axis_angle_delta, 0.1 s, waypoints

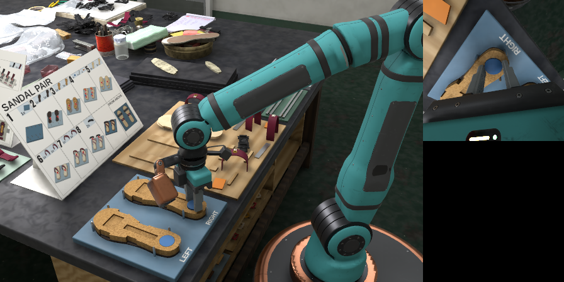R 405 241 55, 0 0 -100, -82 57 -1, 34. Camera -9 988 805, 36 -75 -55, -90 -43 -1

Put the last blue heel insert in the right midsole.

position: 0.0 0.0 -0.3; rotation: 0.59 0.09 0.80 0.3; gripper: 3.0
